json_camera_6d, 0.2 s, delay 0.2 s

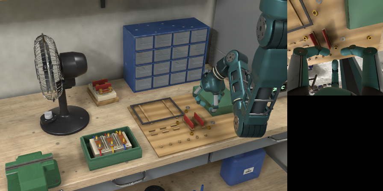R 271 51 1319, -3 85 53, 92 23 -33, 32, tips 0 -24 136, 21 12 137, -21 12 136. Base. Camera 833, 2 -85 -53
{"arm": {"position": [0.271, 0.051, 1.319], "rotation": [0.398, -0.473, 0.786, 0.917, 0.231, -0.325], "gripper": 0.032, "thumb": [0.000, -0.024, 0.136], "index": [0.021, 0.012, 0.137], "middle": [-0.021, 0.012, 0.136]}, "base": [0.000, 0.000, 0.000]}

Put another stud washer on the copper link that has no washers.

{"arm": {"position": [0.301, 0.085, 1.358], "rotation": [0.449, -0.462, 0.764, 0.893, 0.250, -0.374], "gripper": 0.032, "thumb": [0.000, -0.023, 0.136], "index": [0.021, 0.012, 0.136], "middle": [-0.021, 0.013, 0.136]}, "base": [0.000, 0.000, 0.000]}
